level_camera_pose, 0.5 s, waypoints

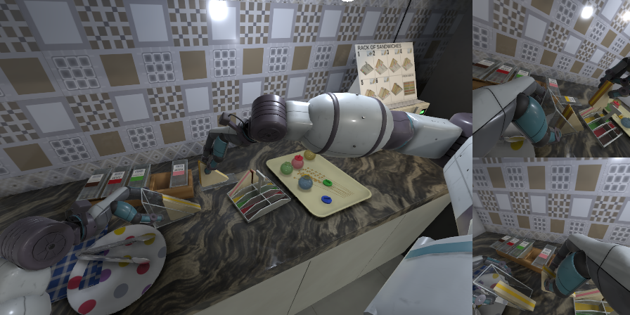R -90 355 469, -47 87 -17, -36 -2 93, 5, tips 22 40 152, 24 76 155, 9 55 79. L -237 450 380, 74 61 29, 38 -1 -93, 52, tips 22 -23 153, 30 -95 155, 6 -96 154. Base. Head -34 35. Camera 595, 0 57 82, 100 0 0
R478589367453587483464498593005t500500500i500500500m500500500 L441612345574561529538499407052t500500500i500500500m500500500 B500500500 E500500

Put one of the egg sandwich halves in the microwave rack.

R504585386446580474456500590000t501506499i501494498 L441613345579552532537499407037t504462489i499526494m500511497
